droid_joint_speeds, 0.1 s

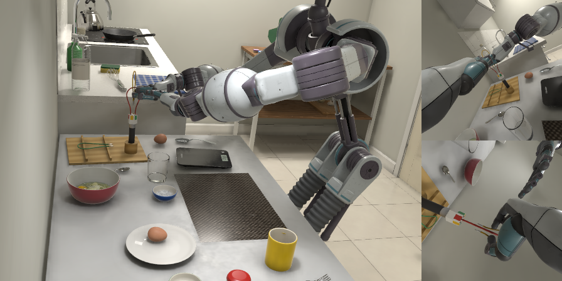R joints 44 49 -38 125 -8 -35 -25, 735 -180 262, 95 -26 -14, 27 96 4, 10, tips 25 35 133, 26 77 135, 9 55 85. L joints 124 56 -125 118 17 3 64, 639 61 227, 21 -43 -88, -37 80 -48, 35, tips 73 -128 92, 38 -177 119, 6 -190 125. Torso joints 481. Base. Camera 853 1611 808, -23 -90 -37, -97 20 11

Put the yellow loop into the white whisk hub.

[-0.12, -0.05, -0.03, -0.10, -0.21, 0.11, 0.11, 0.95, 0.000, 0.000, 0.000, 0.000, 0.000, 0.000, 0.000, 0.000, 0.000, -0.06, 0.00, 0.02, -0.01, -0.01, 0.00, -0.01, 0.70, 0.000, 0.000, 0.000, 0.000, 0.000, 0.000, 0.000, 0.000, 0.000, 0.010, 0.000, 0.000, 0.00]
